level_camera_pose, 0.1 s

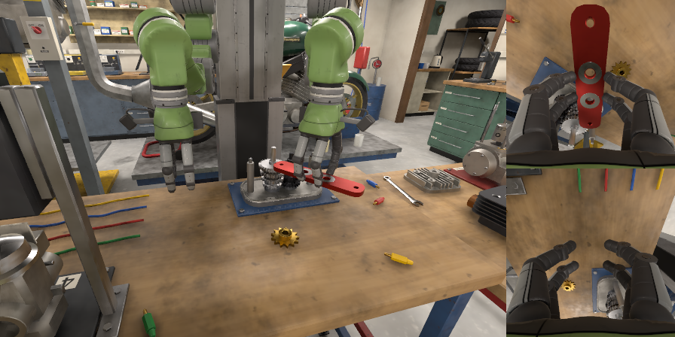R -147 242 458, 0 100 0, -24 0 97, 40, tips 19 -28 146, 18 28 147, -18 28 146, -18 -28 147. L 134 239 474, -1 100 0, -63 -1 -78, 38, tips 19 26 146, 18 -28 146, -18 -28 146, -18 26 146. Base. Camera 363, 0 43 90, 100 0 0
R463560364500600500476500597040t500500500i500500500m500500500r500500500 L533560369499600500437499422038t500500500i500500500m500500500r500500500 B500500500

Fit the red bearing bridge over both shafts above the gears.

R463561364500600499476500597040m500499500r500501500 L531556374500600500450499413023t500481493i500526491m500527490r500473490
